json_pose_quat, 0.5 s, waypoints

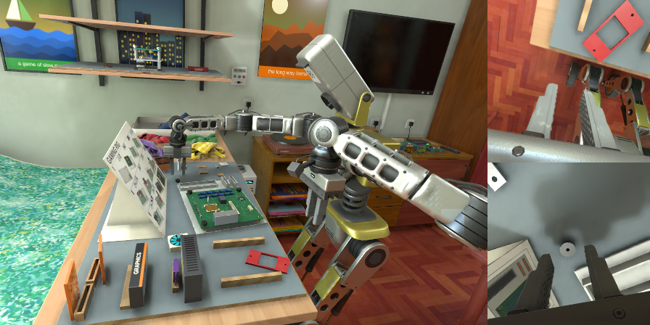R 598 -311 61, 0 0 -100, -100 8 0, 35. L 288 299 207, 0 0 -100, 6 -100 0, 26. Base. Camera 614 822 558, -24 -90 -36, -97 23 8
{"right": {"position": [0.598, -0.311, 0.061], "rotation": [0.001, -0.677, 0.736, 0.002], "gripper": 0.035}, "left": {"position": [0.288, 0.299, 0.207], "rotation": [0.002, -1.000, -0.029, -0.001], "gripper": 0.026}, "base": [0.000, 0.000, 0.000]}

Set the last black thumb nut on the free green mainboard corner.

{"right": {"position": [0.600, -0.309, 0.028], "rotation": [0.001, -0.676, 0.737, 0.002]}, "left": {"position": [0.288, 0.299, 0.206], "gripper": 0.025}}
